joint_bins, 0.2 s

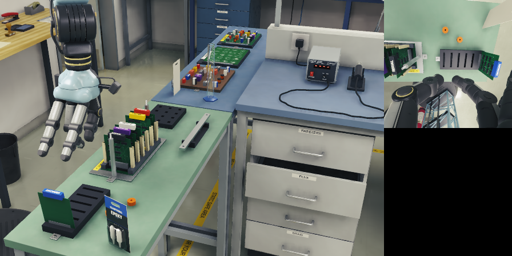R joints 8 36 -55 123 41 40 41, 370 -437 926, -5 -6 -100, -65 -75 7, 16, tips 0 -21 176, 30 123 159, 0 18 178, -30 122 160. Torso joints 486. Camera 258 -1472 1470, 32 83 -46, 93 -36 0

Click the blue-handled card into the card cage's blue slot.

148 130 131 123 128 129 113 25 128 128 128 128 128 128 128 128 128 128 129 127 128
